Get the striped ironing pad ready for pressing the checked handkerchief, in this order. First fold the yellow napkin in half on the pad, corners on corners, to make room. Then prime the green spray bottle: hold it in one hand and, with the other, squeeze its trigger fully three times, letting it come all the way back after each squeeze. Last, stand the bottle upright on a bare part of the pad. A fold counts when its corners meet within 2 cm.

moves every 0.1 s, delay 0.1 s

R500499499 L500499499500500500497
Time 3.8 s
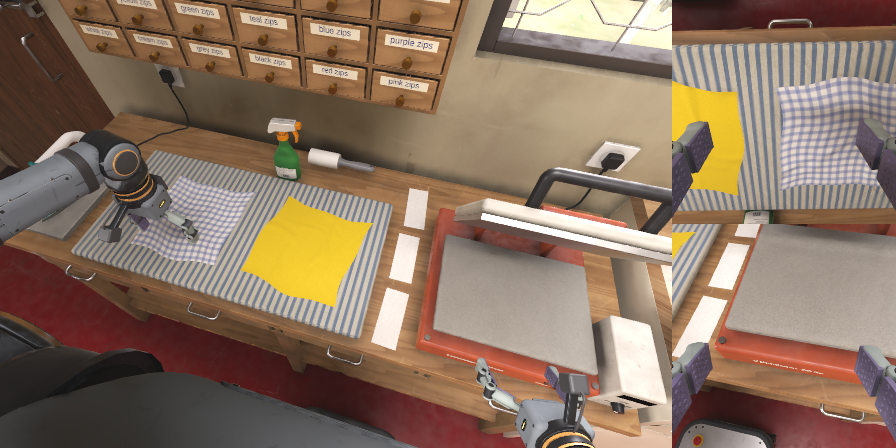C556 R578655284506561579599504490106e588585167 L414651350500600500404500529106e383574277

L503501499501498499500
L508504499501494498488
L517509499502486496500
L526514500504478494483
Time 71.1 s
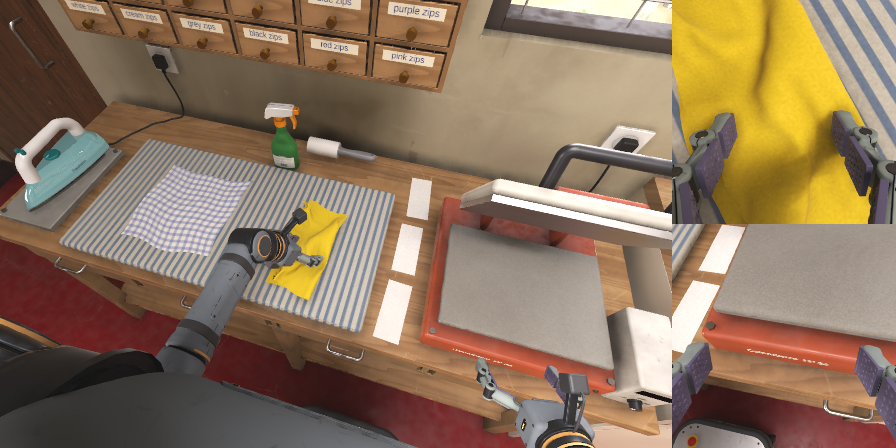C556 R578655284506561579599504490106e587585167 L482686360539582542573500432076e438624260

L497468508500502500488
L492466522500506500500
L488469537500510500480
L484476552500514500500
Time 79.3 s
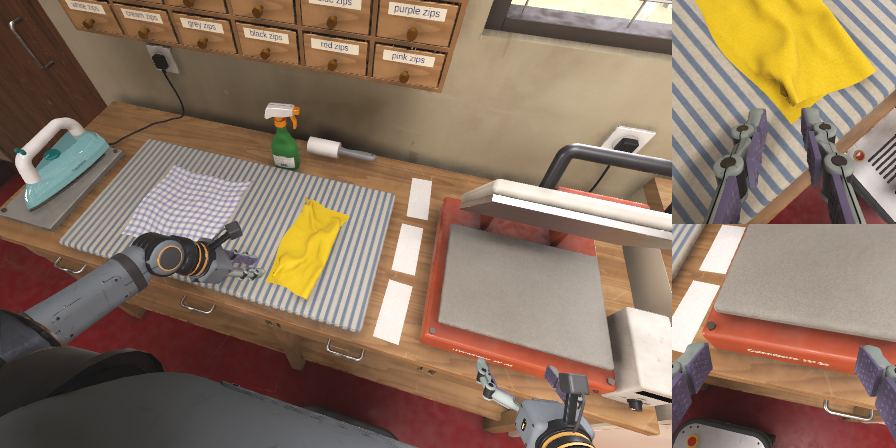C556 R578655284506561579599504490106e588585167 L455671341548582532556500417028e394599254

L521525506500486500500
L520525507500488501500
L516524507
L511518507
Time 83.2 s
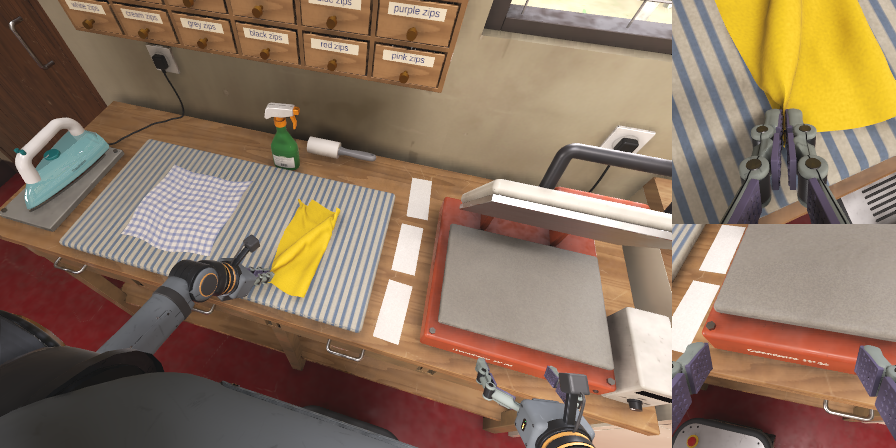C556 R578655284506561579599504490106e587585168 L459685342535582545579500439002e412613244

L500503500500497500500
hold
hold
L500503500
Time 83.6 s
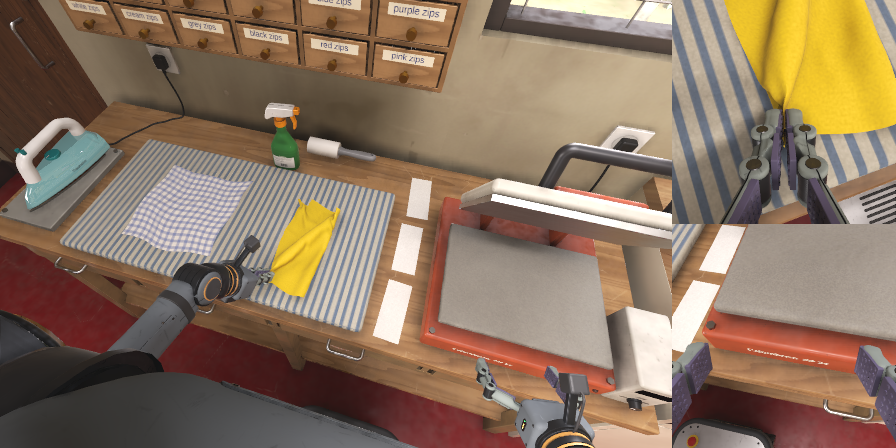C556 R578655284506561579599504490106e587585168 L459685342533582547581500441002e413613244

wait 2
L500502499500500500510
L501502499500500500516
L502502498
L503501497500500500515
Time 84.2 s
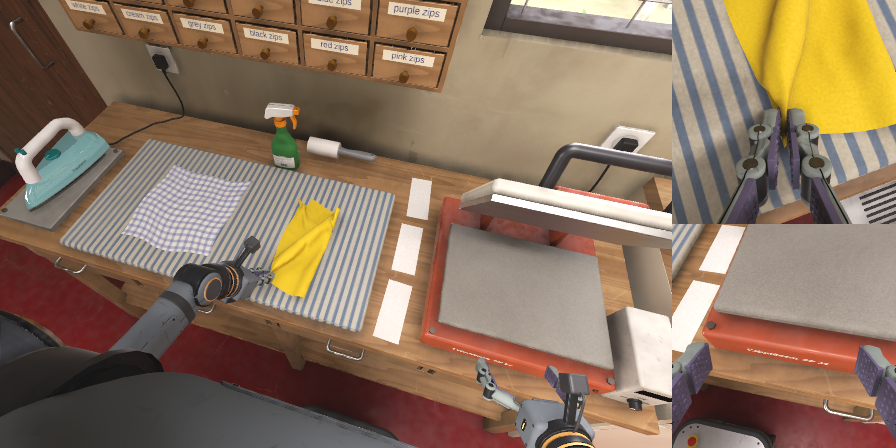C556 R578655284506561579599504490106e587585168 L460685342533582547581500442014e413613243

L504501496
L504500496500500500507
L504500496
L504500496499500500504
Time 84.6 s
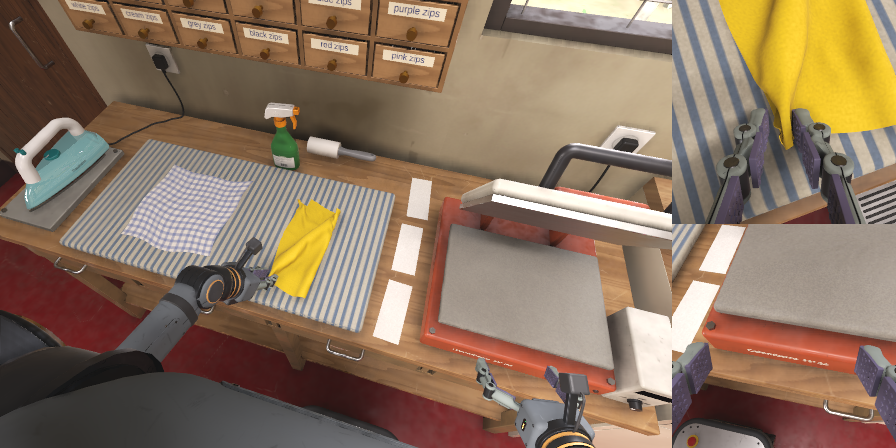C556 R578655284506561579599504490106e587585168 L461686341533582547581501442029e415614242

L504500497
L503500497
hold
L501499499500501500500
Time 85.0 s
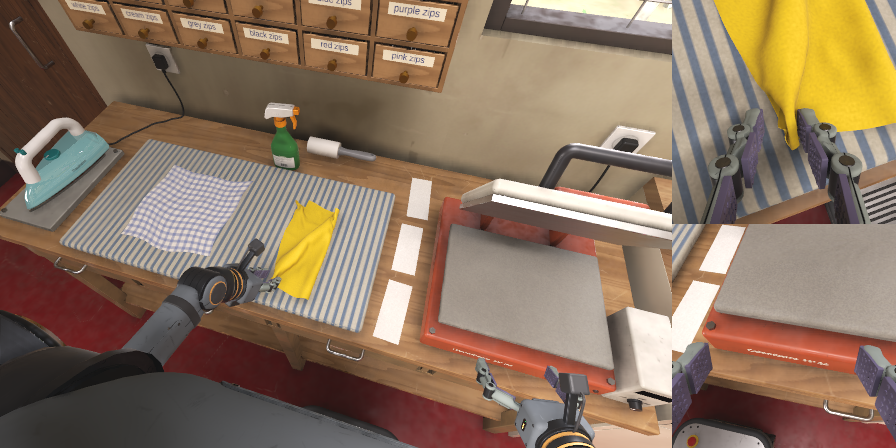C556 R578655284506561579599504490106e587585168 L462686340533582546581500442033e416614241

L501495499
L500490499500503500500
L499482500500508500500
L497476500500514500500
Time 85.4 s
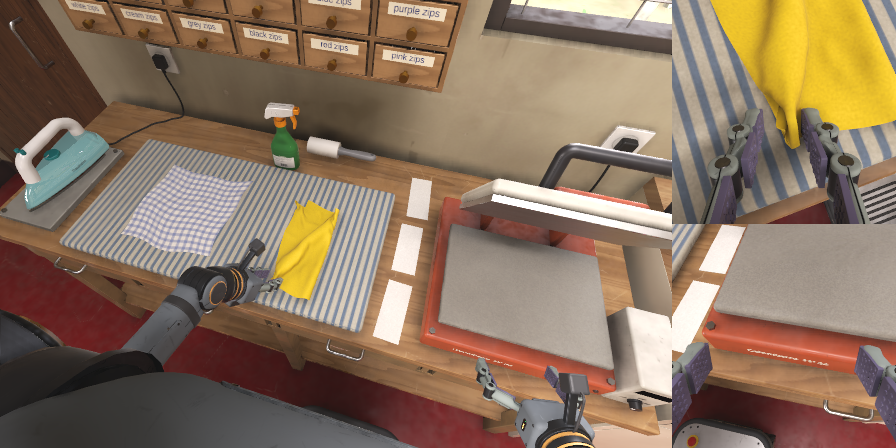C556 R578655284506561579599504490106e587585167 L462684340534582546580500440034e413613242

L491470501500519500500
L484469500500521499500
L479472499500520499500
L480478499500516499500
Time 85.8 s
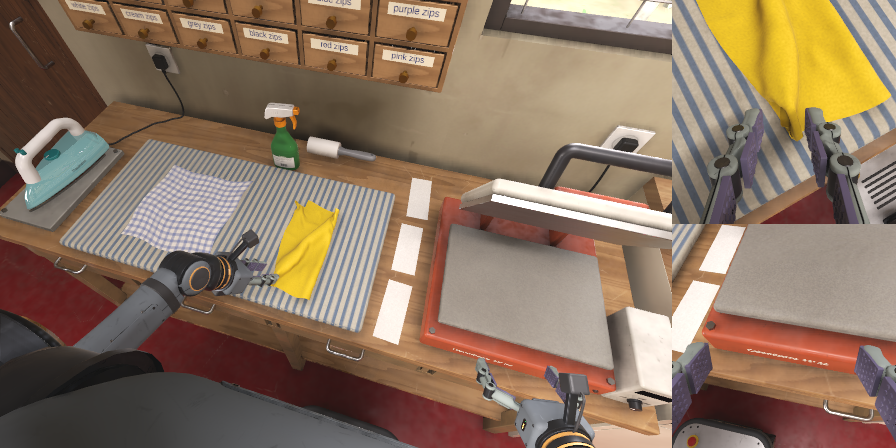C556 R578655284506561579599504490106e587585168 L459675340542582538566500425034e398602250

L486485499
hold
hold
hold
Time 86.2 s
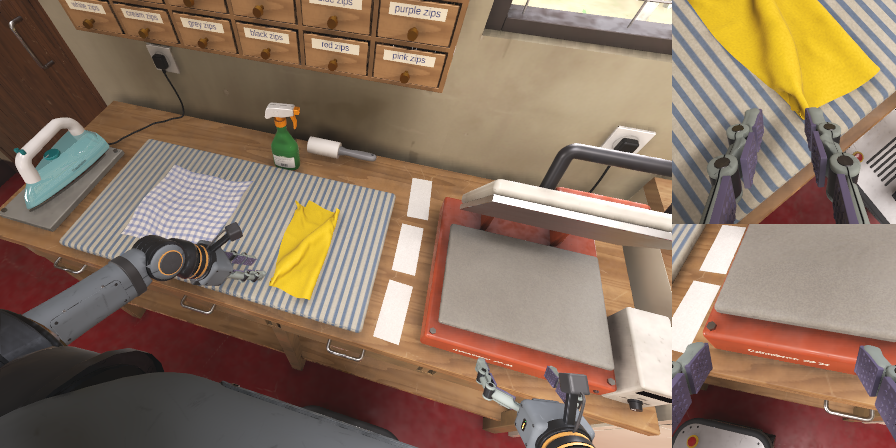C556 R578655284506561579599504490106e588585167 L455670340547582533558500418034e391594255

hold
hold
L502500507500499500500
L505499518501497500500
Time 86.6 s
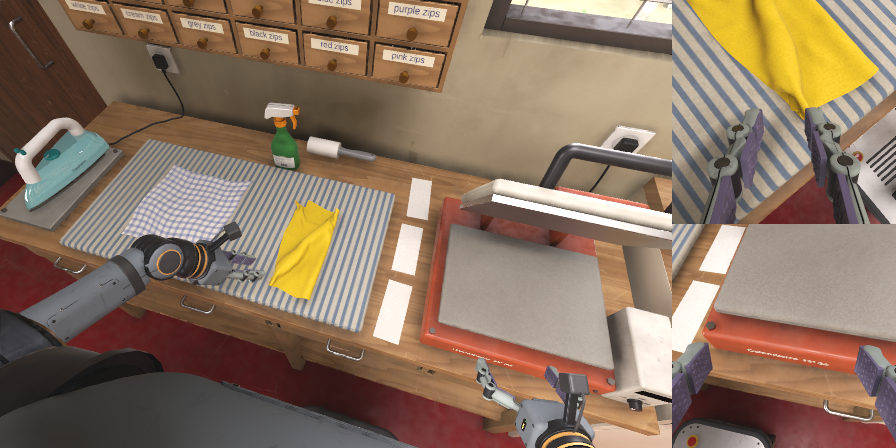C556 R578655284506561579599504490106e588585167 L455670340547582533558500418034e391595255

L511498535501494500500
L516497550501491499500
L521497563501489499500
L524497569501487499500
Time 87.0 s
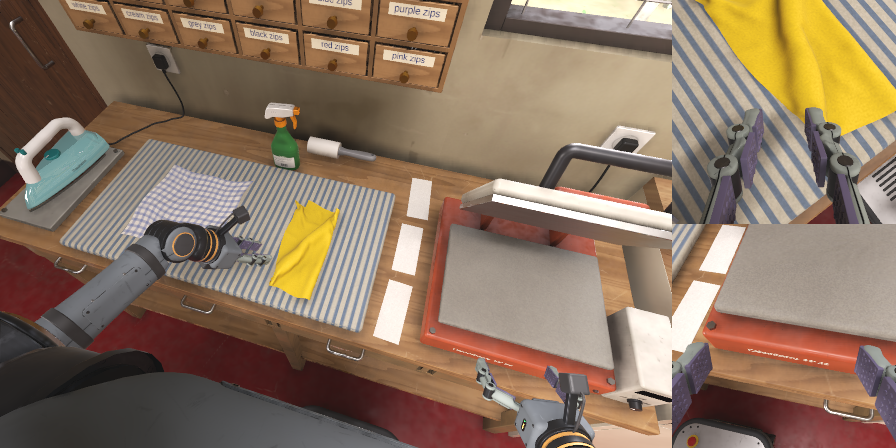C556 R578655284506561579599504490106e588585168 L459670355545581538565500424034e404608260

L525497572502486499500
L524498571502485499500
L522499565502484499500
L519501557502484499500
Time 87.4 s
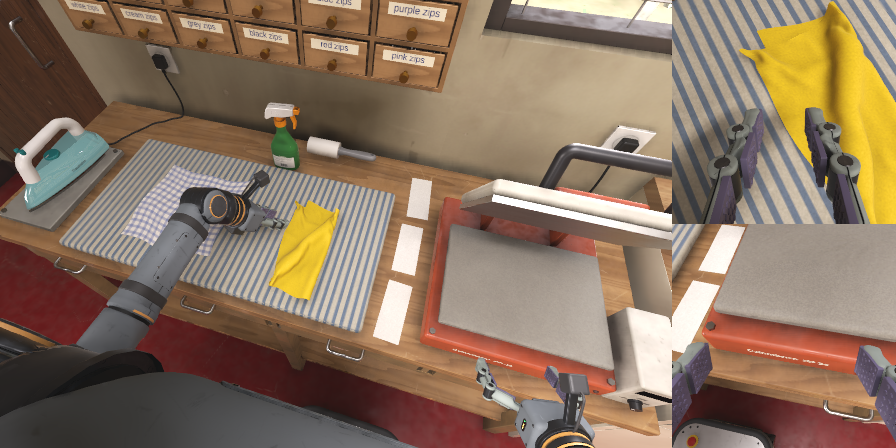C556 R578655284506561579599504490106e587585167 L466670378540580545576499435034e424618274

L514502543502487500500
L510502530502490500500
L505501516
hold
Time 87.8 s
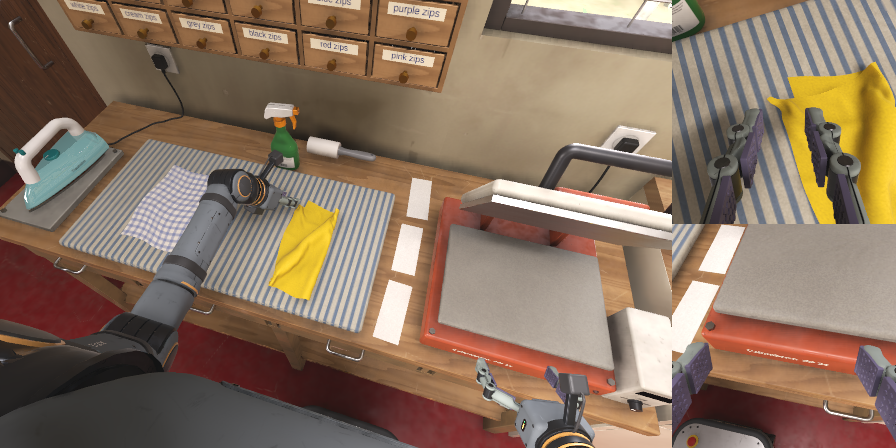C556 R578655284506561579599504490106e587585167 L471671390534579551583500445034e435618282

hold
hold
hold
hold
L501506505499498501500
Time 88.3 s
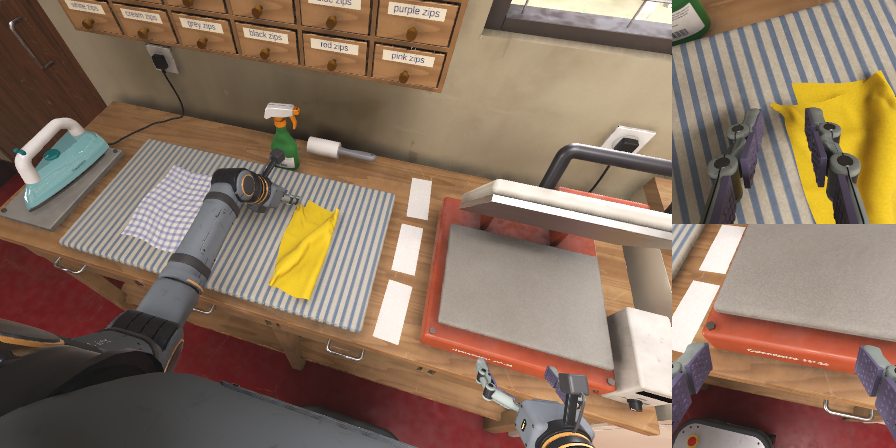C556 R578655284506561579599504490106e587585167 L471671391534579551584500445034e435618282

L502513510498497501497
L504522517497496502500
L506528521497495502500
L506528518
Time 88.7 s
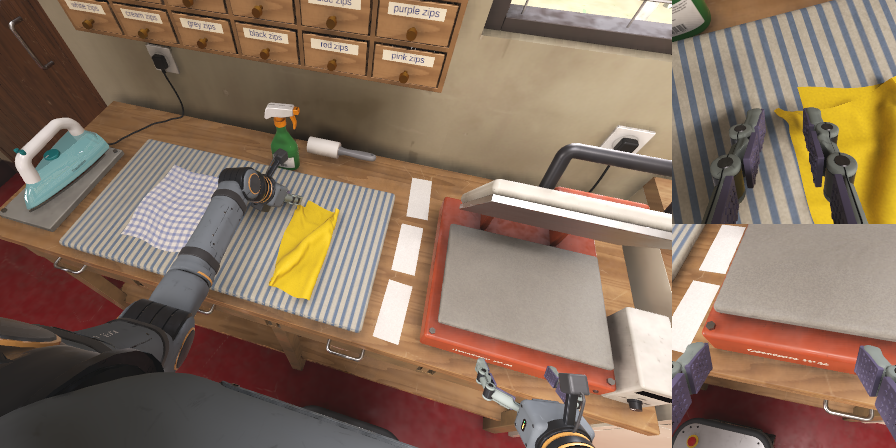C556 R578655284506561579599504490106e587585167 L472677396530581550586500449031e441617288

L505524512499497501500
L503518506
L502513503
L501507501
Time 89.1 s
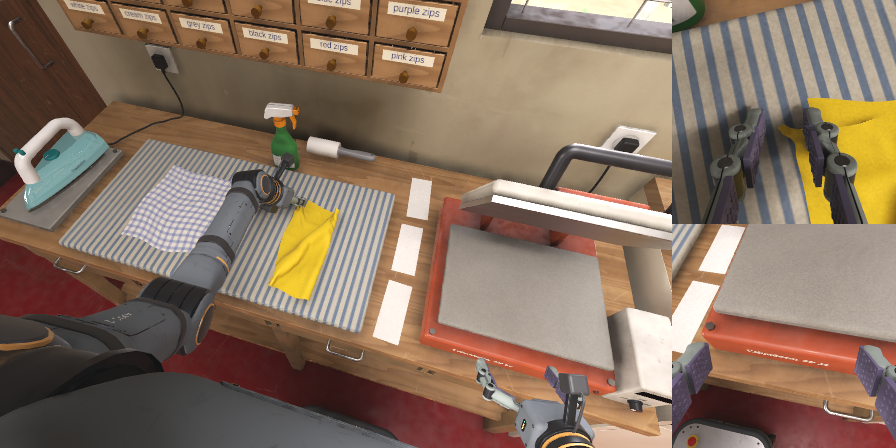C556 R578655284506561579599504490106e587585167 L473685399528582550587500451031e446614293

hold
hold
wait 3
L500500499500500500492
L501500499500500500482
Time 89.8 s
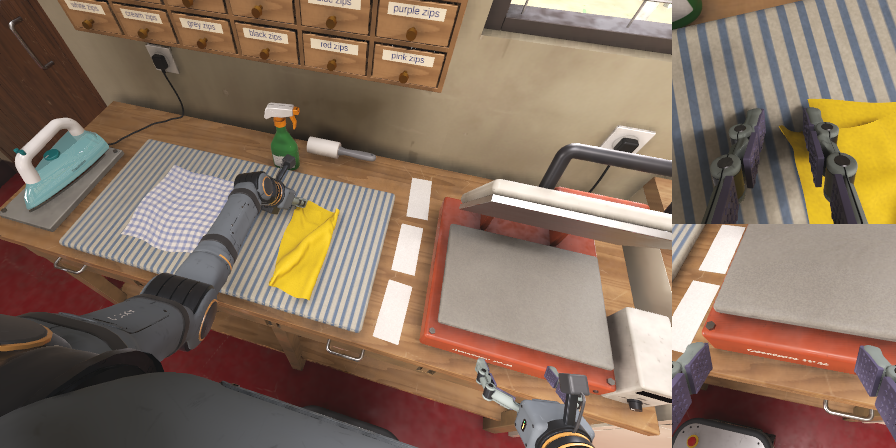C556 R578655284506561579599504490106e587585167 L474685400528582550587500451031e446614294

L502500499
L503500499500500501473
L504499499
L504499498
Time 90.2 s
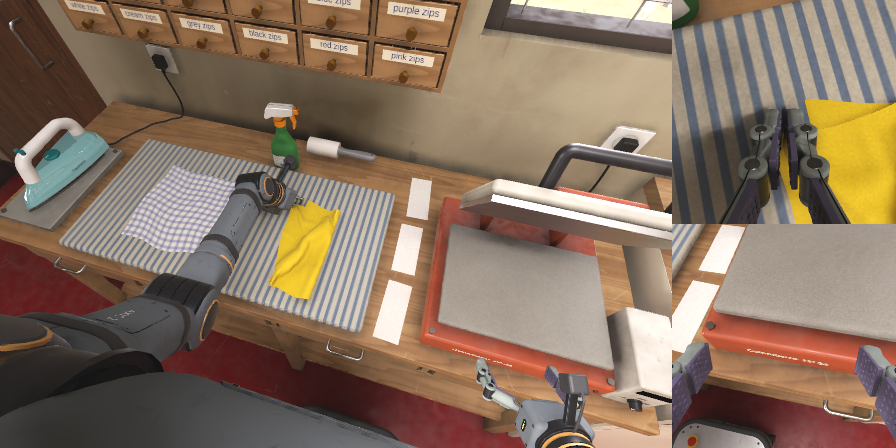C556 R578655284506561579599504490106e587585167 L474685399528582550587500451002e447614294

L505499498
L504499498
L504499498
L502499499
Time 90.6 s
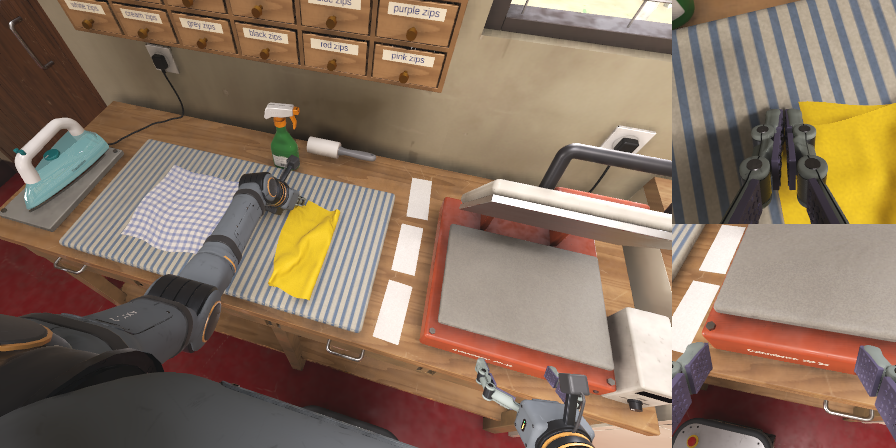C556 R578655284506561579599504490106e587585167 L476685399528582550587501451001e448614294

hold
hold
L502497500
L504494500
L508493500
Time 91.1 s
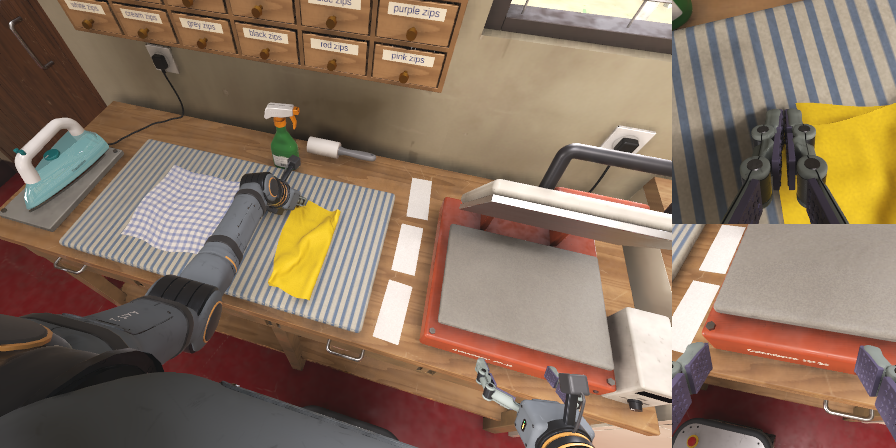C556 R578655284506561579599504490106e587585167 L477685399528582550587501451001e448614294

L511494500
L512496499
L511498499
L508499499
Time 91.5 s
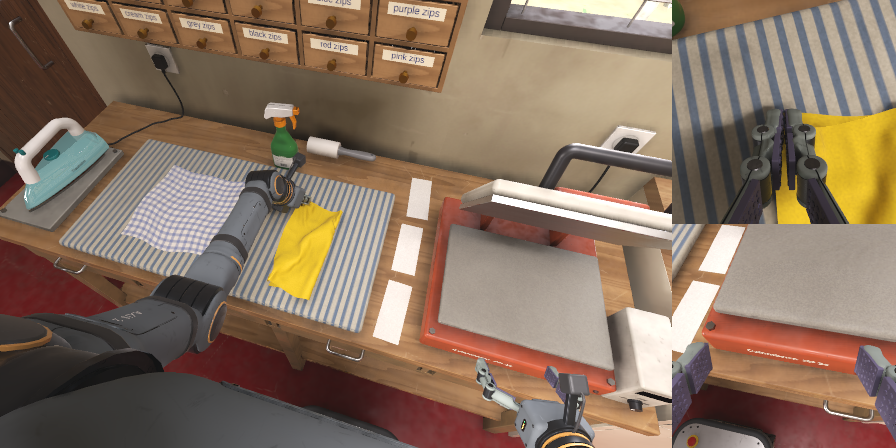C556 R578655284506561579599504490106e587585167 L480684399528582550587501451001e450615294

hold
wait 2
L499499500
L500499501
L500499503
